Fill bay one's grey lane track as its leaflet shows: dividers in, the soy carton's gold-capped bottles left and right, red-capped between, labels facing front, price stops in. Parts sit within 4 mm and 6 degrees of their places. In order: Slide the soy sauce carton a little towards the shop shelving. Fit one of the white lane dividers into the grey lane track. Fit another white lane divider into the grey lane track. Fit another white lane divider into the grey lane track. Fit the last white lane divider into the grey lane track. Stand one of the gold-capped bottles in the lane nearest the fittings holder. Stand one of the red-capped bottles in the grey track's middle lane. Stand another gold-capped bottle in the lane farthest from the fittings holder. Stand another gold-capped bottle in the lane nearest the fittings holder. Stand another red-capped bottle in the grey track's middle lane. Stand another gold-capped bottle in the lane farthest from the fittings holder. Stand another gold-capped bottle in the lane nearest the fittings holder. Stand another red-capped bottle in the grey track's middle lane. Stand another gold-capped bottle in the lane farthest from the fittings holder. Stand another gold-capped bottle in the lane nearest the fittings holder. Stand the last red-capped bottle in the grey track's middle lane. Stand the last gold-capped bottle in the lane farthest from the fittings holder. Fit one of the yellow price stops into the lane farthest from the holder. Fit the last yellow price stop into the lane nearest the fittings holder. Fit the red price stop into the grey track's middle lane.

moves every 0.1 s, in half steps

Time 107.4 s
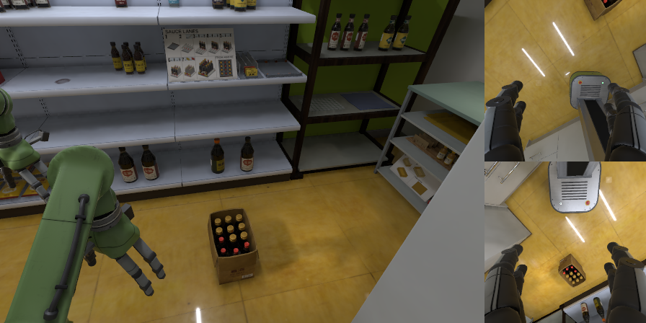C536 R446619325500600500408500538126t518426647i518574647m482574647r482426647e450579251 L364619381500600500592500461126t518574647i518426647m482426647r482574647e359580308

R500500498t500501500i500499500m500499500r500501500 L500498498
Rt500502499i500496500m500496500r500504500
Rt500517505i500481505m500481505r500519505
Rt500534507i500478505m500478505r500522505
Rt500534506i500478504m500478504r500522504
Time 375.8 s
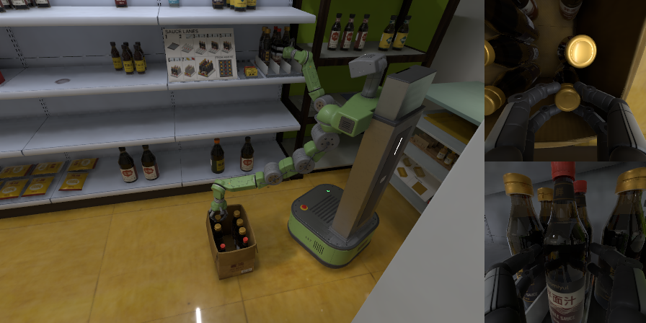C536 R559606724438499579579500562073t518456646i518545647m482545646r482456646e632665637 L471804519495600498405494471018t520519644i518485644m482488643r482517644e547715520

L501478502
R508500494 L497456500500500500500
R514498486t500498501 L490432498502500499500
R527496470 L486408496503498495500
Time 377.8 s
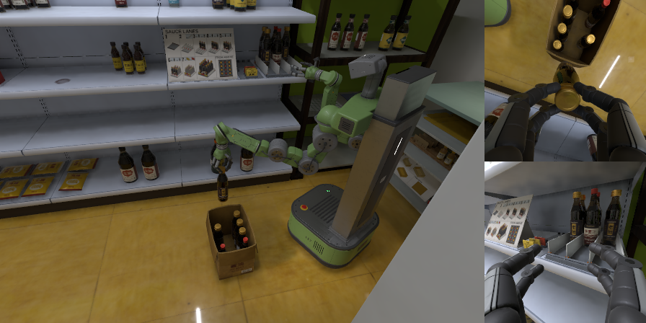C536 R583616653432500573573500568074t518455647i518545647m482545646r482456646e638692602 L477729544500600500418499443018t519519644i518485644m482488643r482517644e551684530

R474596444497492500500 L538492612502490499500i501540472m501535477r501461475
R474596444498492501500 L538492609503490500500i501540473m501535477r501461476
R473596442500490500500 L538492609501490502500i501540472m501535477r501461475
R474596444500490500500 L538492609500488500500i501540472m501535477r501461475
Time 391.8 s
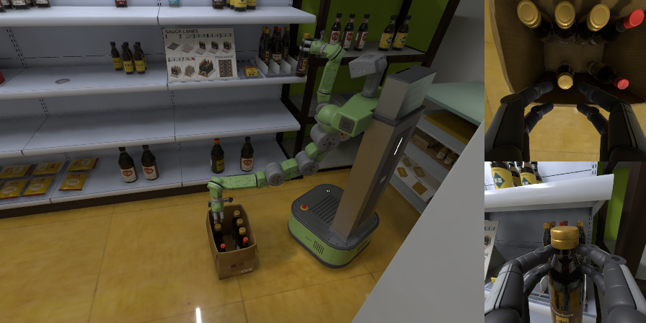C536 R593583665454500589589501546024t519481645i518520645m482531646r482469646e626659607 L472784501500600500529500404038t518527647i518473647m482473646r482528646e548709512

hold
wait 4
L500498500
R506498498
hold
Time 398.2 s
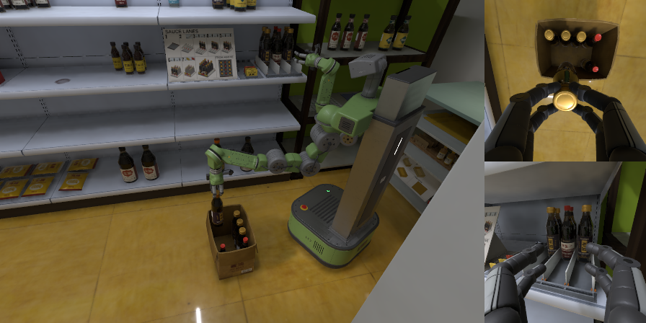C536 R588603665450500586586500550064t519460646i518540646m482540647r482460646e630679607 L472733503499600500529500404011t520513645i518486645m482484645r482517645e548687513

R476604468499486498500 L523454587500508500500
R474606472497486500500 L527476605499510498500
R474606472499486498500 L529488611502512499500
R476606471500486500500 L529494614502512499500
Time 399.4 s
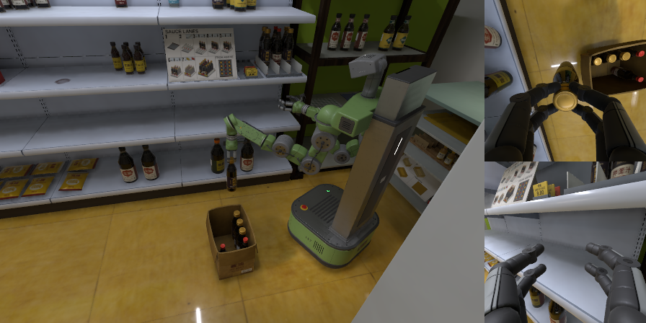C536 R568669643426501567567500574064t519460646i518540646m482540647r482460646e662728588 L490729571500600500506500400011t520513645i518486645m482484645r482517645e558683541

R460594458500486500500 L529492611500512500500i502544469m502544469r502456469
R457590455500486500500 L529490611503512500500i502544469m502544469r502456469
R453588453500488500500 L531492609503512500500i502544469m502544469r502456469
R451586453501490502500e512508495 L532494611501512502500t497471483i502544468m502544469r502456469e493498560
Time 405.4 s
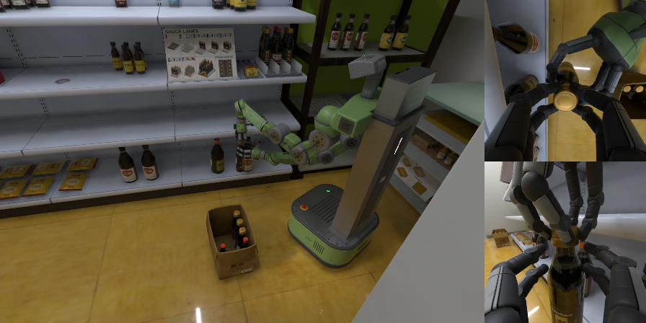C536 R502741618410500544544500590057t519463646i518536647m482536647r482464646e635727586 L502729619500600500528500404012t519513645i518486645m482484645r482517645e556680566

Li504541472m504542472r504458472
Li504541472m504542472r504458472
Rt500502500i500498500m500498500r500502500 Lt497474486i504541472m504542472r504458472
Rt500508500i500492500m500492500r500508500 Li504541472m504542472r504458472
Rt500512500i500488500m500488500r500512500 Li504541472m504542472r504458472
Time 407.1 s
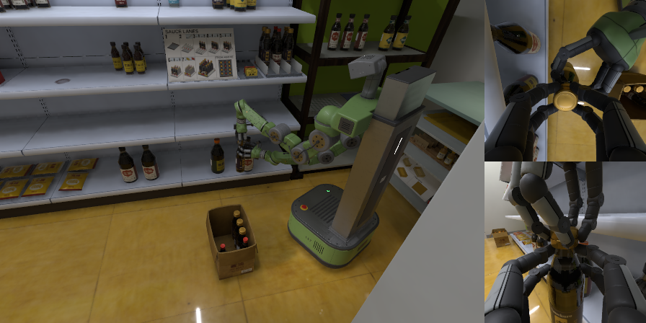C536 R502741618410501544544500590024t519480644i518520645m482531646r482469646e635726586 L502730619500600500528500404012t519514646i518486645m482484645r482517645e557680566

Lt500501500i500500501m500500501r500500501
Lt500501500i500499500m500499500r500501500
Lt500501499i500498499m500499499r500501499
Lt499501499i500498499m500499499r500500499
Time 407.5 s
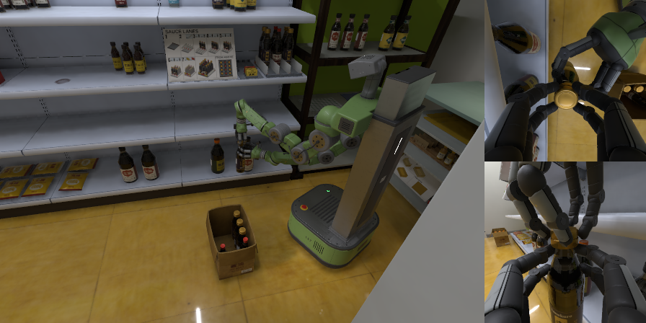C536 R502741618410501544544500590024t519480644i518520645m482531646r482469646e635727586 L502729619500600500528500404018t520517647i518483646m482481646r482521647e556680566

Lt499504499i500495499m500496499r500503499
Lt499509500i500490500m500490500r500508500
Lt499510500i500490501m500491501r500510500
Lt499509500i500494501m500495501r500506501
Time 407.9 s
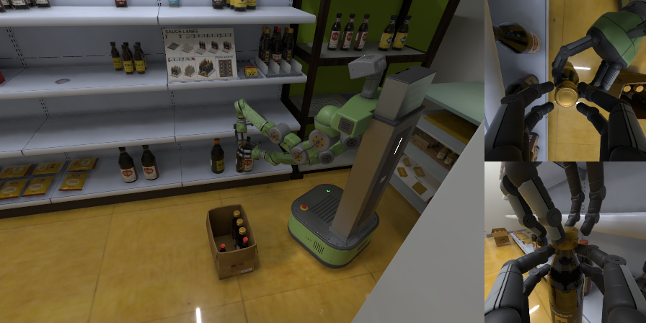C536 R503741618410501544544500590024t519480644i518520645m482531646r482469646e635727586 L501729619500600500528500404037t519527646i518474646m482473646r482528646e556679566

Lt500502500r500500501
L504490499m500501500r500498500
L504478499t500498500
L503462500r500499500
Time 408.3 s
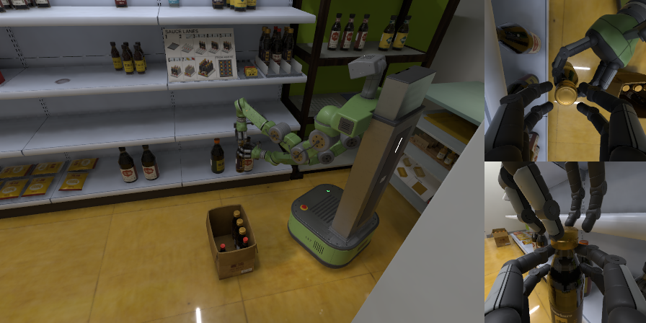C536 R503741618410500544544500590024t519480644i518520645m482531646r482469646e635727586 L502726619500600500528500404039t519528646i518473647m482473646r482527646e556678566

L503450500e494478505
R509492495 L503452500e494484505
R522492489 L503466497
R543490480 L501484489500494500500
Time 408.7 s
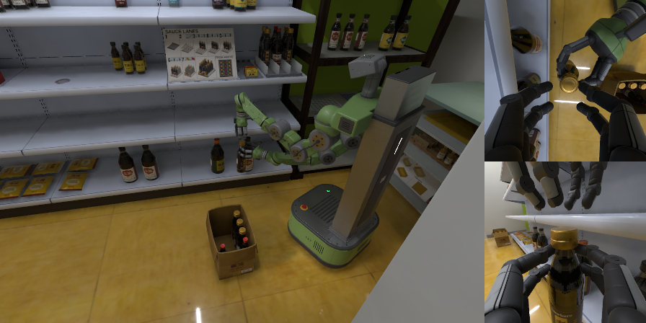C536 R506741617410500544544500590024t519480644i518520645m482531646r482469646e637727585 L502718619500600500529500404039t518528646i518473647m482473646r482527647e556674566

R562488472 L501502479500488500500
R578472472501502502500 L498516460500478500500
R587452483501506502500 L497524443500468500500
R577426509501508502500t500527486i500459476m500449472r500551472 L496528433500464500500
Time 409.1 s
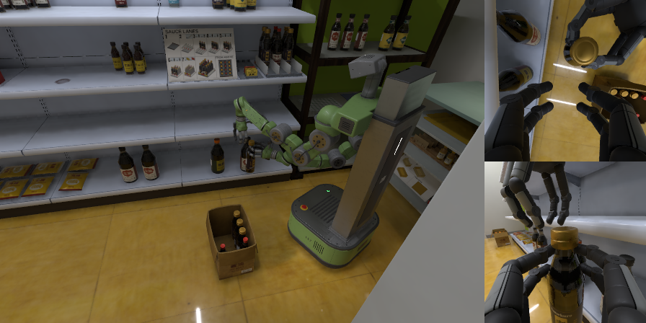C536 R522735612411501546546500589024t519480644i518520645m482531646r482469646e653732583 L501722609500600500546500411039t518528646i518473647m482473646r482527647e557677561

R561412533501510502500 L494528430498462501500
R549404547501512502500 L494530430498460501500
R546404550501512502500 L494532430500460500500
R546402550501512502500 L495530429499462498500
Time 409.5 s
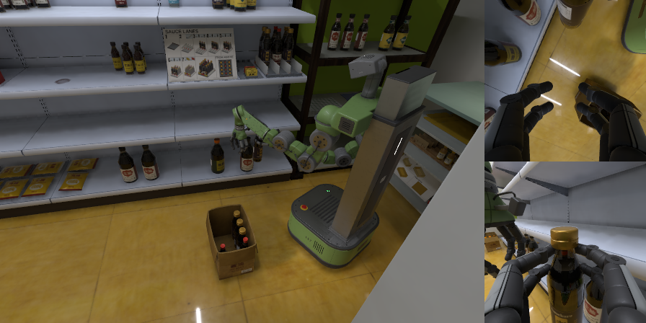C536 R533716622415501553553500585024t518480644i518520645m482531646r482469646e661730584 L499729594500600501570501428039t518528646i518473647m482473646r482527647e561683551

R547402547501512502500 L495530429499462498500
R545402545501512502500 L495530429500460500500
R541400544501512502500 L494530430498460501500
R537394539501512502500 L494530430498462501500e509528470
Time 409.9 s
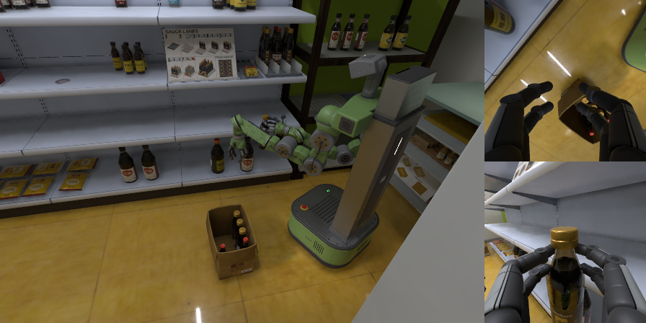C536 R542696632420500560560500580024t518480644i518520645m482531646r482469646e663725585 L497736579500600500587500451039t518528646i518473647m482473646r482527647e564687543

R534392534501512502500e477478506 L494530430499462498500
R528392531501512502500 L495530429500462500500
R524390526501514502500 L495530429498460501500e510528471
R521386522500514503500 L494528430498460501500e508530472
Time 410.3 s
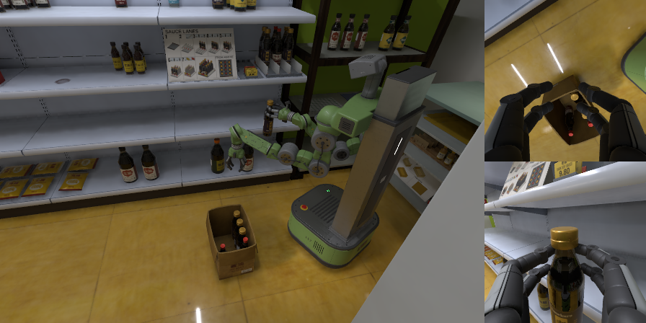C536 R548673638426500567567500574024t518480644i518520645m482531646r482469646e657720587 L496743564500600500598500479039t518528646i518473647m482473646r482527647e566693536

R515384518498512501500 L494530430500462500500
R511384517500510500500 L494530430500462500500
R510386512501510502500 L497532430498462501500
R509384511501512502500 L495528431498462501500
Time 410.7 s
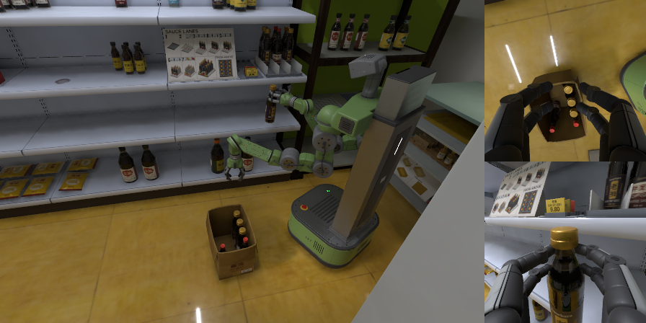C536 R549650642431500572572500569024t518480644i518520645m482531646r482469646e646708588 L494750549500600500600500507039t518528646i518473647m482473646r482527647e568697530

R508384509501512502500 L495526434498460501500
R508382509501510502500 L495528434497460503500
R506384511500510500500 L495528434497462503500
R508382509500510500500 L496528436497462503500
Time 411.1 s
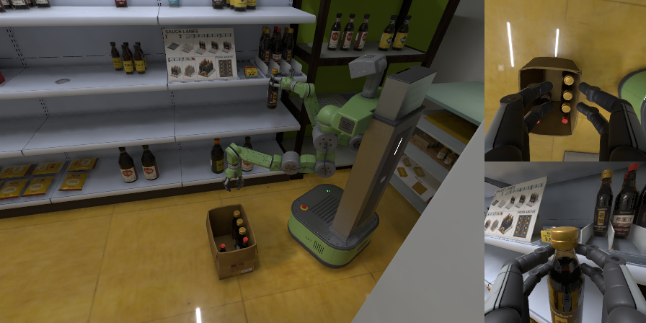C536 R550626645437500578578500563024t518480644i518520645m482531646r482469646e633692590 L493756535499600498593501536039t518528646i518473647m482473646r482527647e569700526

R506384508501510502500t500527487i500460477 L495526437495462504500
R506384508501510502500 L496526439494462502500
R508384509501510502500 L496526439494462502500
R508384509501510502500 L496524439495462504500
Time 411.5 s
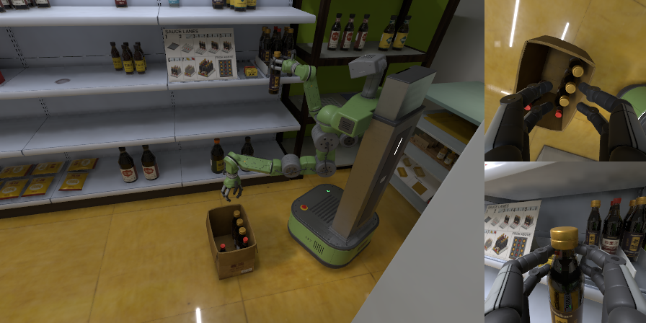C536 R551602647444500583583500556024t518480644i518520645m482531646r482469646e624673590 L491763521499600495580504560039t518528646i518473647m482473646r482527647e569702522

R509388511501510502500 L494524440495460504500
R515404521501508502500 L494524440494460505500
R521426535 L496524441493462504500
R519454536 L497522443493462504500
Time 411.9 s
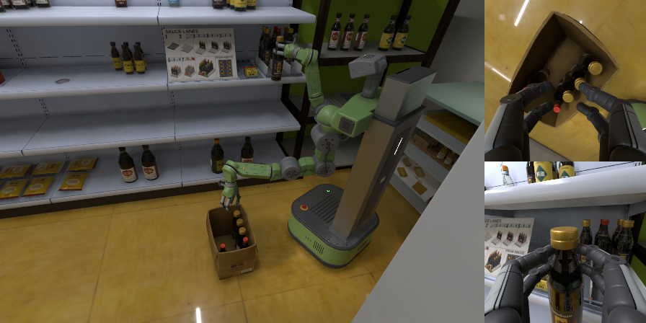C536 R554584653448500585585500552024t518480644i518520645m482531646r482469646e619655593 L490768509499600490559508581039t518528646i518473647m482473646r482527647e568704519

R517476527501500502500 L495522444493462504500
R510490512 L495524444493462504500
L495524444491462505500
L495524444491462505500
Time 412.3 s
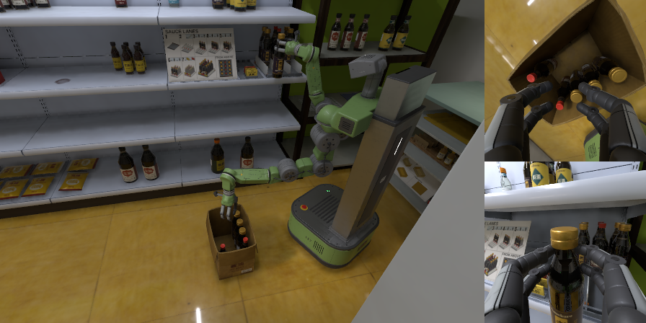C536 R555583656448499585585500552024t518480644i518520645m482531646r482469646e620653595 L489774496501599485533514593039t518528646i518473647m482473646r482527647e565705516

L495522444494462505500
L495522444494464505500
L495522444493462504500
L495522444491462505500
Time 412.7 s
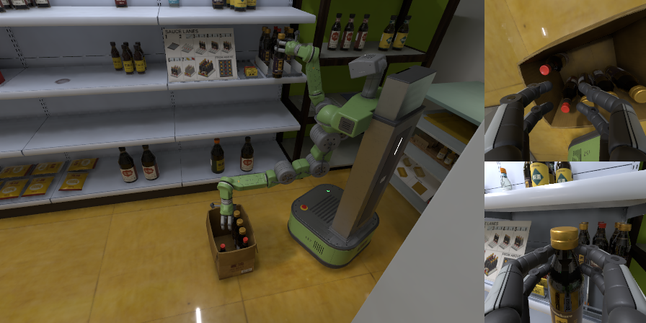C536 R555583656448499585585500552024t518480644i518520645m482531646r482469646e620653595 L487780484504598481505519598039t518528646i518473647m482473646r482527647e561705512

L494522445491462505500
L497524446493462504500
L495522447493464504500
Ri500460478m500449471 L497518456494472505500
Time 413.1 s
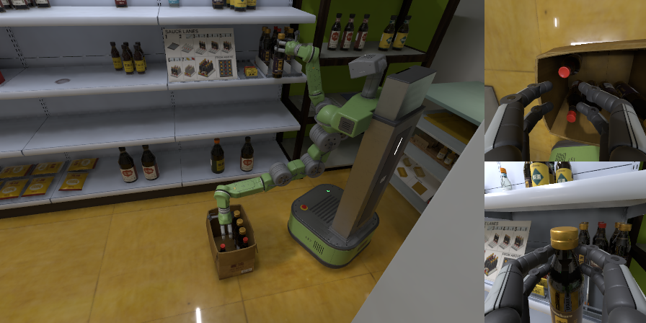C536 R555583656448499585585500552024t518480644i518520645m482531646r482469646e620653595 L486785473508597477478524595039t518528646i518473647m482473646r482527647e554704507

L499510470495480504500
R504496499 L500504484497488503500
hold
hold
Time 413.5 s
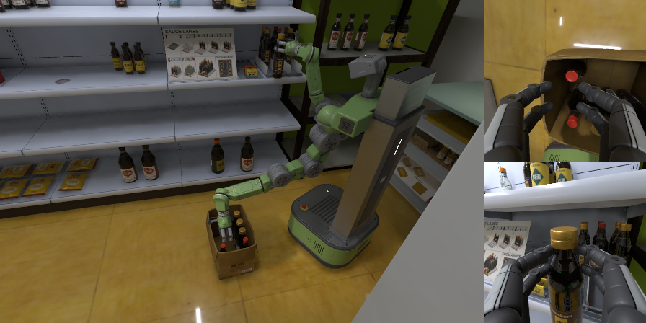C536 R555583656448499585585500552024t518480644i518520645m482531646r482469646e620653595 L486786470508597476471525592039t518528646i518473647m482473646r482527647e552704505

hold
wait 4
R506496498
hold
Rt500526488
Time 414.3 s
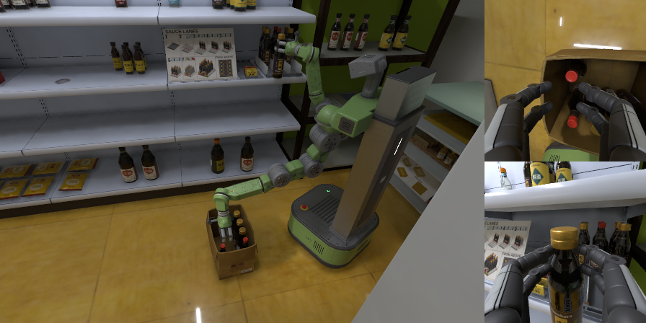C536 R556583655448499585585500552024t518480644i518520645m482531646r482469646e620653595 L486786470508597476471525592039t518528646i518473647m482473646r482527647e552704505

hold
R506494501
R504494507 L500506500497500500500
R500492518 L500516500493502498500
R495492538500500500500 L500530503486502496500
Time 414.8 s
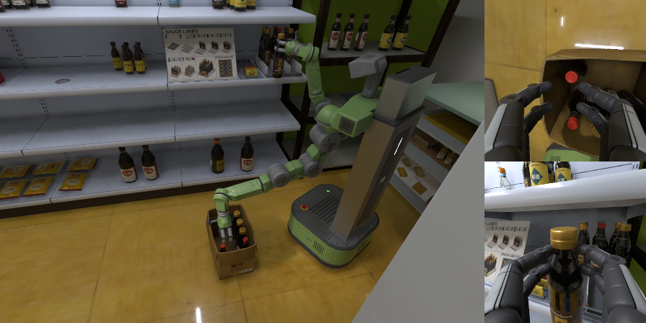C536 R555583657448499585585500552024t518480645i518519645m482531646r482469646e620653597 L486788470509596474472528592039t518528646i518473647m482473646r482527647e552705506

R492492556 L503540503483500496500
R489492571500500500500 L503542503486500499500
R486494577 L501538502492500499500
R487494578 L500534500
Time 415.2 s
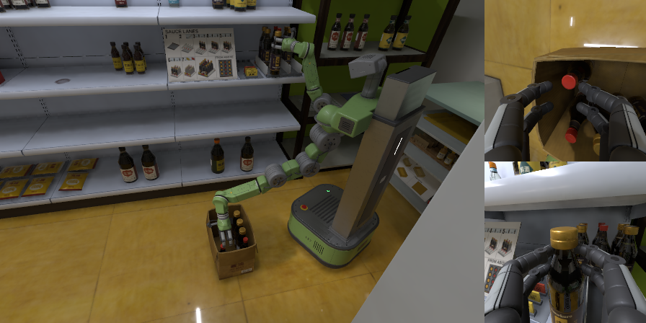C536 R552582670448500586586500552024t518480645i518519645m482531646r482469646e619649605 L486796470511593465473537589039t518528646i518473647m482473646r482527647e548707508

R487496578 L500532500
R487500578 L503530500504502502500
R487506578 L501524502509502505500
R488508570 L500514503519500507500e515520487
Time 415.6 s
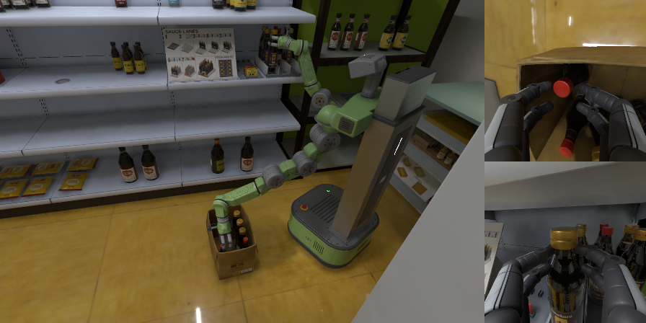C536 R548584689448500586586500552024t518480645i518519645m482531646r482469646e619646615 L486804470511594467473535590039t518528646i518473647m482473646r482527647e546708506

R490508557i499461478r499551471 L500502503526500510500e522518482
R494504544 L501494504532500510500
R498500533 L500492503532500510500i500501500
R498502525 L501494502525500508500
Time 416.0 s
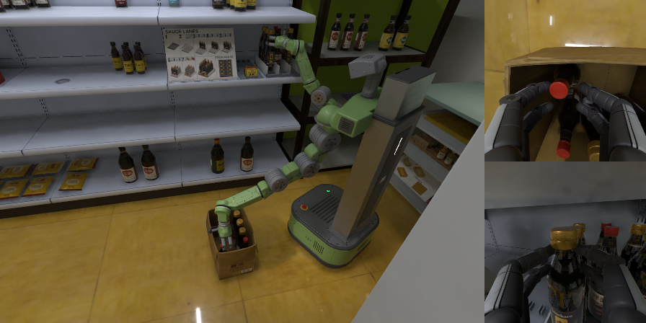C536 R545585699448500586586500552024t518480645i518519645m482531646r482469646e619645620 L485804471505599485472516594040t518528646i518471647m482473646r482527647e550710502

R498504523 L501496502518500506500i500502500
R502504512 Li500503500
R504506502 L500496500504500502500
R503502497
